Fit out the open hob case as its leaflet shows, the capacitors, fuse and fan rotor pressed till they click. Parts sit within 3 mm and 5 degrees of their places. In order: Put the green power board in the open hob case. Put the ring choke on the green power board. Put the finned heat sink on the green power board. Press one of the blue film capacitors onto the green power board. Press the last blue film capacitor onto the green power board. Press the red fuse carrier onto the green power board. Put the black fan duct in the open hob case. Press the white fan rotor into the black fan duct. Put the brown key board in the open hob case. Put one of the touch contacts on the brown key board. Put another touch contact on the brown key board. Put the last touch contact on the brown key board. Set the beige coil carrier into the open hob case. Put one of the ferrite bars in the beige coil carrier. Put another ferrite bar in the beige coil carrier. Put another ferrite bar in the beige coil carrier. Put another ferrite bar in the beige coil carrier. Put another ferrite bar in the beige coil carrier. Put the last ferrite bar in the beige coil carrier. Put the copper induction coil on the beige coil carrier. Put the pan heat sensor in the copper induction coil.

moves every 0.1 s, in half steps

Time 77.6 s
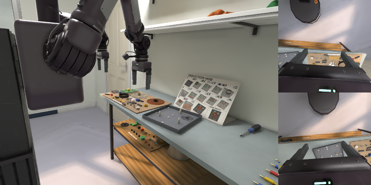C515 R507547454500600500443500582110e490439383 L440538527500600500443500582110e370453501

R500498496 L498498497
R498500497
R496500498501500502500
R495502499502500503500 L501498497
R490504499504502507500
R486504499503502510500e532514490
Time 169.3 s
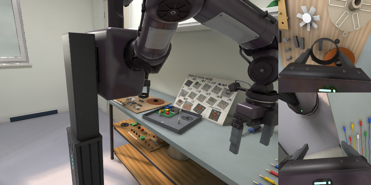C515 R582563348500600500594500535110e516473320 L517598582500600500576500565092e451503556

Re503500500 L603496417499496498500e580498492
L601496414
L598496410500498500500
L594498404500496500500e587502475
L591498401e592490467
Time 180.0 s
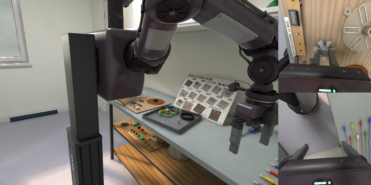C515 R582563348500600500594500535110e516473321 L490602589501600500582499557025e432501554

L593486417
L598488410
L598488410
L598488410
L597488412
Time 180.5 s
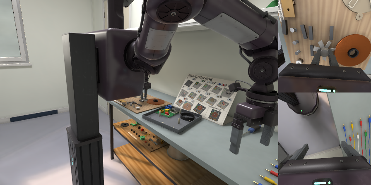C515 R583563348500600500594500535110e516473321 L517599565500600500582500557025e449501556

L595488410e595494492
L598488410e603492483
L598488410
L597490412
L597488412e605498457
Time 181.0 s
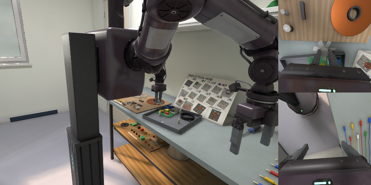C515 R583563347500600500594500535110e516473321 L544596541500600500582500557025e476500551

L597488412e607484443
L597488412e605488433
L595488413
L593486414
L588490417
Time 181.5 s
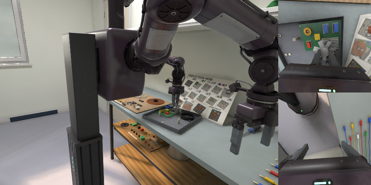C515 R583563347500600500594500535110e516473321 L571593517500600500582500557025e503499533

L583492424
L565508439
L546526458
L522534479
L505528494
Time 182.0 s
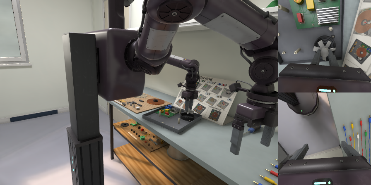C515 R583563347500600500594500535110e516473321 L588598502500600500582500557025e517505512

L498516501
hold
hold
hold
hold
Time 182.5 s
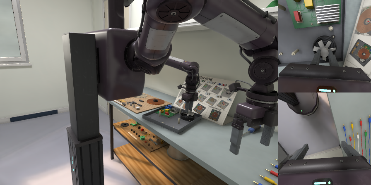C515 R583563347500600500594500535110e516473321 L588600502500600500582500557025e518507511

hold
L492498503
hold
hold
hold
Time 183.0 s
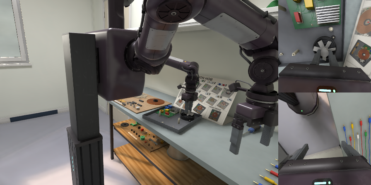C515 R583563347500600500594500535110e516473321 L588600502500600500582500557025e517507512

hold
L496510501
L496520501
L496522501
L496518501
